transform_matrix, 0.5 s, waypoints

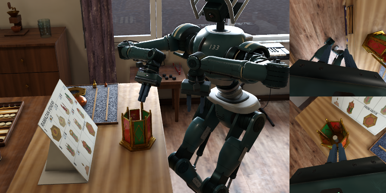R 443 -50 182, 57 27 -78, 42 -91 0, 7. L 338 192 197, 0 0 -100, 60 -80 0, 40. Base. Camera 1232 1195 880, -49 -76 -42, -83 56 -3
right matrix: 0.704 0.421 0.572 0.443 0.326 -0.907 0.266 -0.050 0.631 -0.001 -0.776 0.182; gripper: 0.007
left matrix: 0.801 0.599 -0.001 0.338 0.599 -0.801 0.001 0.192 -0.001 -0.001 -1.000 0.197; gripper: 0.040
base: 0.000 0.000 0.000

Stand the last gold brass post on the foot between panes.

right matrix: 0.703 0.421 0.573 0.446 0.326 -0.907 0.266 -0.048 0.632 -0.001 -0.775 0.180; gripper: 0.000
left matrix: 0.801 0.599 -0.001 0.338 0.599 -0.801 0.000 0.192 -0.001 -0.001 -1.000 0.197
